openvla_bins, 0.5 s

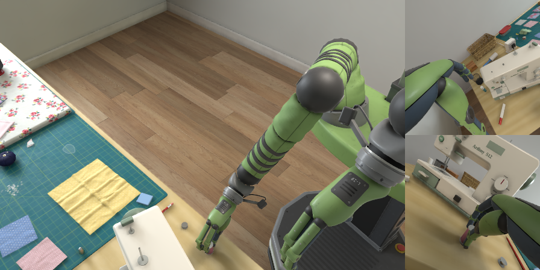R 24 334 1098, -28 87 40, -63 15 -76, 26, tips 15 22 147, 23 62 144, 6 63 144. L 192 168 590, 3 71 70, 82 -42 39, 118, tips 15 27 141, 23 -110 144, 6 -110 144. Camera 1041, -3 -71 -70

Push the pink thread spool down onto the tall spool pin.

125 100 98 128 128 128 23 128 128 128 128 128 128 128 128 128 128 128 128 128 128 128 255 128 128 128 128 128 128 128 128 128
